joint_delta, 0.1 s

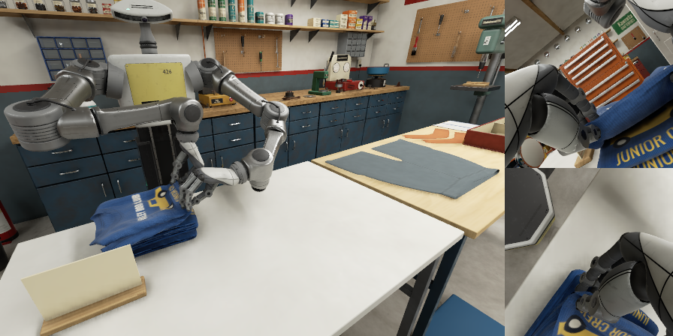R joints 71 33 -73 120 77 -98 11, 480 -64 105, -3 -69 -72, 3 72 -69, 1, tips 17 42 135, 26 58 135, 6 61 137, -12 54 132. L joints 57 34 -76 71 -11 42 69, 629 -69 105, -2 -69 -72, 3 72 -69, 0, tips 18 -46 133, 25 -63 136, 6 -62 136, -11 -54 131. Torso joints 718. Base. Camera 1194 -193 450, -79 46 -41, 51 86 -3

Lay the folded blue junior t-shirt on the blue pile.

R500474484478485499506499t504530486i495486494m500488494r500499500 L484502506488505520482499t503475488i497519492m499511495r500500500 B500500500
